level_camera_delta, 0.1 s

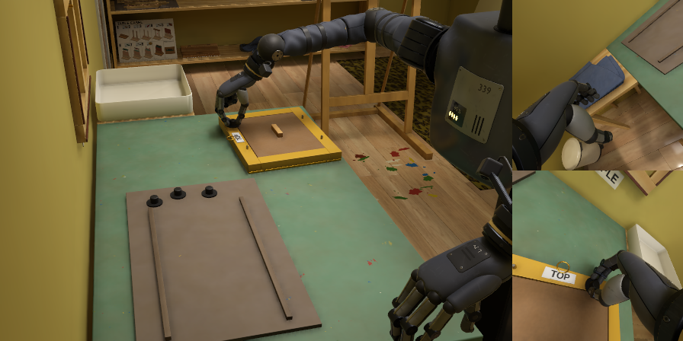R -65 639 1443, 0 100 0, -100 0 -2, 13, tips 15 32 124, 23 61 126, 6 58 125, -10 43 56, -22 42 51. L 220 514 530, -1 100 0, 98 1 19, 72, tips 15 -3 125, 21 -90 125, 4 -91 125, -12 -91 122, -28 -93 108. Camera 688, 0 48 88, 100 0 0

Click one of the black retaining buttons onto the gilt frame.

R500501500500500500487t500512497i498490497m500496498r500500500l501499501 L500500500500500500501t500499500i500500500m500500500r500500500l500500500
